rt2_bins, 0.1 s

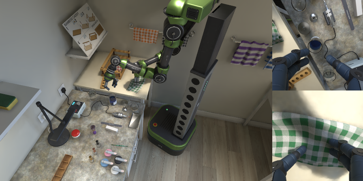R 387 166 25, -1 2 -100, -51 86 2, 49, tips 0 -33 146, 12 33 147, -12 32 147. L 416 476 188, 0 0 -100, 13 99 0, 36, tips 0 27 145, 12 -26 147, -12 -26 147. Base. Camera -340 1166 1219, 41 -55 -73, -80 -60 0

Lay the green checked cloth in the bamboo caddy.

0 128 128 127 128 128 128 155 128 128 128 128 128 128 128 128 128 128 128 128 128 128 128 182 128 128 128 128 128 128 128 128 128 128 128 128
